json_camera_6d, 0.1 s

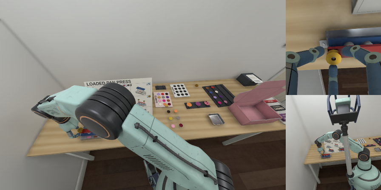R -386 212 583, -1 64 77, 88 37 -30, 38, tips 0 -27 146, 23 14 147, -23 13 146. Base. Camera 659, 0 -64 -77
{"arm": {"position": [-0.386, 0.212, 0.583], "rotation": [0.477, -0.671, 0.568, 0.879, 0.368, -0.304], "gripper": 0.038, "thumb": [0.000, -0.027, 0.146], "index": [0.023, 0.014, 0.147], "middle": [-0.023, 0.013, 0.146]}, "base": [0.000, 0.000, 0.000]}

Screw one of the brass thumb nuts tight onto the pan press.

{"arm": {"position": [-0.385, 0.212, 0.583], "rotation": [0.473, -0.672, 0.569, 0.881, 0.365, -0.301], "gripper": 0.038, "thumb": [0.000, -0.027, 0.146], "index": [0.023, 0.014, 0.147], "middle": [-0.023, 0.013, 0.146]}, "base": [0.000, 0.000, 0.000]}
